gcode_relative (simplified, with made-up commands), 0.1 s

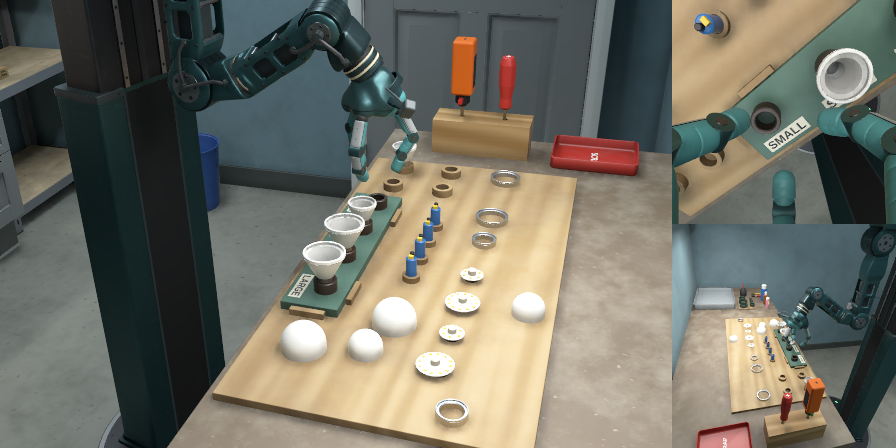R 360 64 115, 0 -1 -100, -82 -57 1, 56, tips 0 -37 152, 31 18 152, -31 18 152. Base. Camera 972 -962 642, -49 73 -47, 84 55 -3

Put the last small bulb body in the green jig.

G91 G1 X-3.6 Y14.7 Z0.0 A-0.3 B-0.3 C4.2 S56.1
